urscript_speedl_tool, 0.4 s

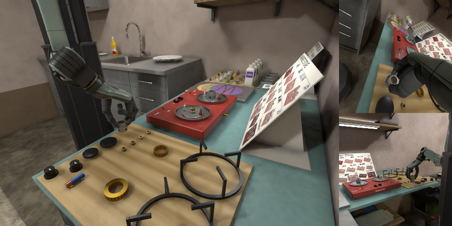R -195 300 581, 0 100 0, 83 0 56, 28, tips 20 32 148, 31 80 150, 8 79 149, -13 52 68. Base. Camera 373, -2 43 90, 100 4 0

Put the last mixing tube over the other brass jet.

speedl(in_tool([-0.003, 0.010, -0.007, 0.00, 0.00, 0.00]), a=5)
rq_move(227)
set_thumb([0.000, 0.000, 0.000])
set_index([0.000, 0.000, 0.000])
set_middle([0.000, 0.000, 0.000])
set_ring([0.000, 0.000, 0.000])
set_base([0.000, 0.000, 0.000])
